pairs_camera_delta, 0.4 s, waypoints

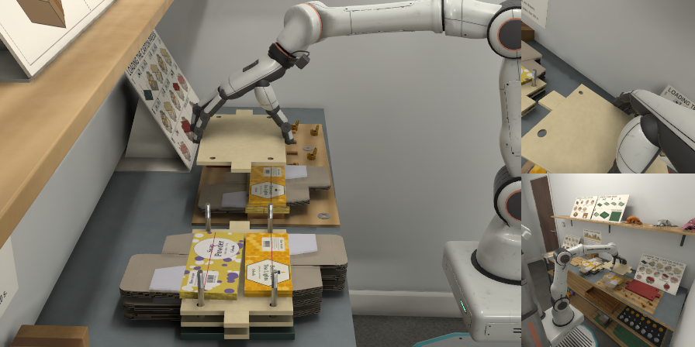R -38 -73 1595, -2 92 38, -100 -2 -1, 136, tips 21 -33 165, 30 168 165, 6 168 167, -18 168 162, -40 157 139. Base. Camera 759, 1 -91 -42

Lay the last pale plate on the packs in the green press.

position x=+0 y=+41 z=-90 rotation rx=-0.4 ry=-0.3 rz=-0.1 thumb thumb_x=-2 thumb_y=+13 thumb_z=+5 index index_x=+0 index_y=-13 index_z=+5 middle middle_x=+0 middle_y=-9 middle_z=+3 ring ring_x=+1 ring_y=-5 ring_z=+2 little little_x=+0 little_y=+0 little_z=+0 | base forward=+0 left=+0 turn_left=+0.0
